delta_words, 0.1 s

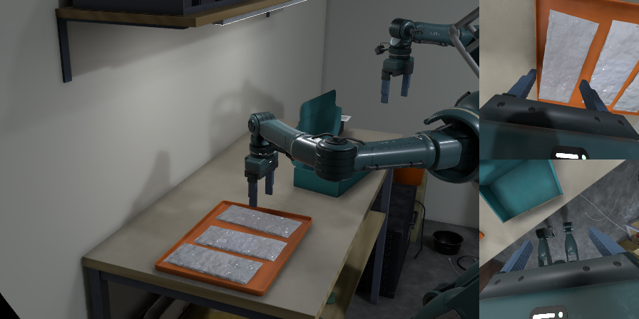R 496 455 1751, 0 100 0, 70 0 71, 110. L 66 658 1423, 1 100 -1, -49 0 -87, 84. Base. Camera 738, 0 36 93, 100 -1 0

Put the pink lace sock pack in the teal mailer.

L left 2 down 18 near 3
